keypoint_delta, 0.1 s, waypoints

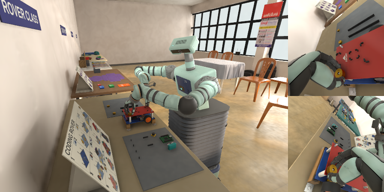R 17 458 1039, 0 100 1, 2 1 -100, 17, tips 12 25 104, 20 55 105, 5 55 105. L -96 455 894, 1 100 -1, 80 -1 -60, 22, tips 13 -24 103, 20 -58 105, 5 -59 105. Base. Camera 560, 0 35 94, 100 1 0

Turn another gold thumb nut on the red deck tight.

R499500500516500479487500519t502511497i499494498m500494498 L500499500512500528487500474t500500501i500499500m500502500 B500499500
